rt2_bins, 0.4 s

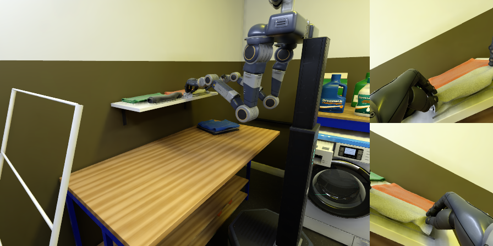R 592 -101 1191, 61 23 -76, 79 -5 61, 0, tips 14 39 126, 21 54 127, 5 53 126, -12 47 121, -28 49 110. L 589 94 1191, 61 -23 -76, -79 -5 -62, 0, tips 16 -34 125, 21 -51 126, 4 -48 126, -13 -48 122, -28 -49 110. Base. Camera -291 1158 1354, 64 -72 -28, -75 -66 -3

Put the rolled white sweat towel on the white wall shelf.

0 129 128 129 128 128 128 255 128 124 130 128 130 129 128 130 128 127 130 129 128 128 128 129 129 128 128 128 128 254 128 130 130 128 126 129 128 127 129 128 128 128 128 126 128 128 128 128
